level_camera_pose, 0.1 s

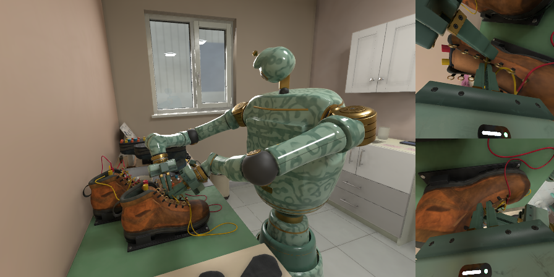R -175 379 709, 26 90 -36, 88 -6 47, 8. L -153 376 677, -84 50 -22, 47 86 20, 4. Base. Camera 1280, -1 22 97, 100 3 0
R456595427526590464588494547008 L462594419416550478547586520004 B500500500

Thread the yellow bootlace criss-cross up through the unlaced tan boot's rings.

R456595427526590464588494547000 L461595420416550479547586520000
